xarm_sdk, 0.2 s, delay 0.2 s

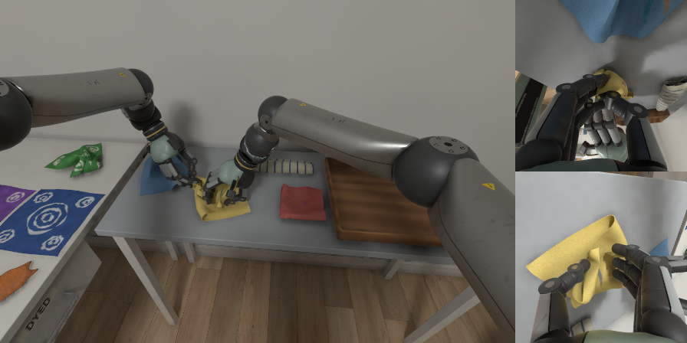R 613 156 34, 0 50 -87, 0 87 50, 32, tips 0 -26 145, 23 24 146, 0 24 147, -23 24 147. L 649 246 62, -17 -47 -87, 88 -47 8, 0, tips 0 5 145, 23 1 144, 0 -11 150, -23 2 144. Base. Camera 141 9 551, 75 7 -66, 9 -100 0
right.set_servo_cartesian([613.1, 156.2, 33.8, 150.2, -0.2, -180.0])
right.set_gripper_position(214)
right.move_thumb(0.0, -25.6, 145.2)
right.move_index(23.0, 24.3, 146.3)
right.move_middle(0.0, 23.9, 146.6)
right.move_ring(-23.0, 23.9, 146.8)
left.set_servo_cartesian([648.5, 246.4, 62.2, 174.7, 29.4, 59.3])
left.set_gripper_position(0)
left.move_thumb(0.0, 5.0, 144.7)
left.move_index(23.0, 1.3, 144.0)
left.move_middle(0.0, -11.3, 149.9)
left.move_ring(-23.0, 1.9, 143.8)
base.move(0.0, 0.0, 0.0)

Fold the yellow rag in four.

right.set_servo_cartesian([613.0, 153.7, 31.8, 150.2, -0.1, -180.0])
right.set_gripper_position(139)
right.move_thumb(0.0, -19.6, 145.2)
right.move_index(23.0, 20.3, 146.3)
right.move_middle(0.0, 18.9, 146.6)
right.move_ring(-23.0, 17.9, 146.9)
left.set_servo_cartesian([648.6, 246.3, 62.2, 174.7, 29.4, 59.3])
left.move_thumb(0.0, -7.6, 138.1)
left.move_middle(0.0, 4.8, 143.5)
left.move_ring(-23.0, 2.2, 143.4)
base.move(0.2, -0.1, 0.0)
